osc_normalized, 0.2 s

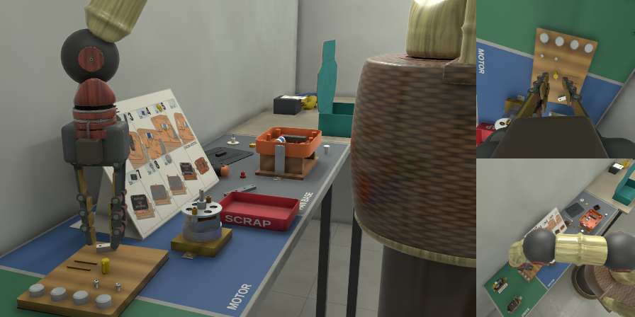R 463 487 89, 0 1 -100, 87 49 1, 30. Base. Camera -88 995 414, 49 -83 -27, -86 -51 0

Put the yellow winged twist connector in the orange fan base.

[0.002, 0.000, -0.062, -0.004, 0.004, -0.001, 0.61, 0.000, 0.000, 0.000]
